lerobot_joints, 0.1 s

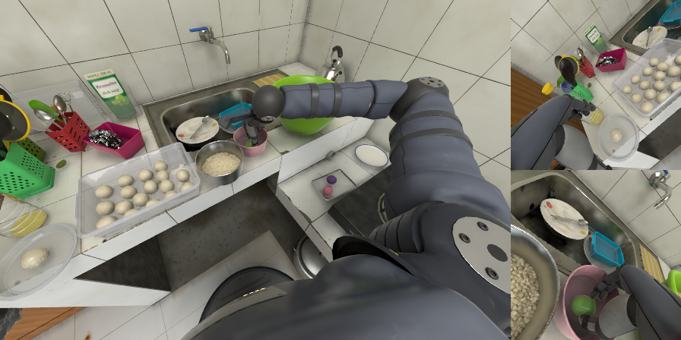R joints 93 53 -93 120 54 -80 71, 530 -206 233, 0 -10 -99, 100 -3 1, 29, tips 21 26 125, 21 66 126, 4 74 125, -10 38 59, -21 38 54. L joints 21 81 35 136 98 -109 43, 322 352 423, 0 0 -100, -100 0 0, 96, tips 15 12 123, 21 -106 124, 4 -106 125, -13 -107 122, -28 -104 102. Torso joints 508. Head -24 52. Camera 119 -31 633, 56 -25 -79, -41 -91 0
{"right_j1.pos": 92.7, "right_j2.pos": 52.7, "right_j3.pos": -93.4, "right_j4.pos": 119.8, "right_j5.pos": 53.7, "right_j6.pos": -80.2, "right_j7.pos": 70.7, "right_grip.pos": 31, "right_thumb_x.pos": 21.1, "right_thumb_y.pos": 25.7, "right_thumb_z.pos": 125.3, "right_index_x.pos": 20.6, "right_index_y.pos": 66.5, "right_index_z.pos": 125.6, "right_middle_x.pos": 4.0, "right_middle_y.pos": 73.8, "right_middle_z.pos": 125.4, "right_ring_x.pos": -9.5, "right_ring_y.pos": 37.7, "right_ring_z.pos": 58.7, "right_little_x.pos": -21.3, "right_little_y.pos": 37.6, "right_little_z.pos": 54.0, "left_j1.pos": 21.5, "left_j2.pos": 81.5, "left_j3.pos": 34.5, "left_j4.pos": 135.8, "left_j5.pos": 97.8, "left_j6.pos": -109.0, "left_j7.pos": 43.4, "left_grip.pos": 100, "left_thumb_x.pos": 15.0, "left_thumb_y.pos": 12.0, "left_thumb_z.pos": 123.1, "left_index_x.pos": 21.1, "left_index_y.pos": -105.7, "left_index_z.pos": 124.2, "left_middle_x.pos": 4.0, "left_middle_y.pos": -106.2, "left_middle_z.pos": 125.3, "left_ring_x.pos": -12.6, "left_ring_y.pos": -106.9, "left_ring_z.pos": 121.5, "left_little_x.pos": -28.2, "left_little_y.pos": -104.4, "left_little_z.pos": 102.2, "t1.pos": 508.4, "pan.pos": -24.1, "tilt.pos": 52.0}

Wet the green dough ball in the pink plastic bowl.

{"right_j1.pos": 95.3, "right_j2.pos": 47.8, "right_j3.pos": -97.1, "right_j4.pos": 118.8, "right_j5.pos": 51.7, "right_j6.pos": -87.3, "right_j7.pos": 69.9, "right_grip.pos": 30, "right_thumb_x.pos": 20.9, "right_thumb_y.pos": 26.5, "right_thumb_z.pos": 125.1, "right_index_x.pos": 20.6, "right_index_y.pos": 65.8, "right_index_z.pos": 125.5, "right_middle_x.pos": 4.0, "right_middle_y.pos": 74.4, "right_middle_z.pos": 126.1, "right_ring_x.pos": -9.6, "right_ring_y.pos": 37.7, "right_ring_z.pos": 58.2, "right_little_x.pos": -20.9, "right_little_y.pos": 37.6, "right_little_z.pos": 54.1, "left_j1.pos": 21.5, "left_j2.pos": 81.6, "left_j3.pos": 34.4, "left_j4.pos": 135.7, "left_j5.pos": 97.9, "left_j6.pos": -108.9, "left_j7.pos": 43.4, "left_grip.pos": 100, "left_thumb_x.pos": 15.0, "left_thumb_y.pos": 12.0, "left_thumb_z.pos": 123.1, "left_index_x.pos": 21.1, "left_index_y.pos": -105.7, "left_index_z.pos": 124.2, "left_middle_x.pos": 4.0, "left_middle_y.pos": -106.2, "left_middle_z.pos": 125.3, "left_ring_x.pos": -12.6, "left_ring_y.pos": -106.9, "left_ring_z.pos": 121.5, "left_little_x.pos": -28.2, "left_little_y.pos": -104.4, "left_little_z.pos": 102.2, "t1.pos": 508.1, "pan.pos": -23.9, "tilt.pos": 52.0}
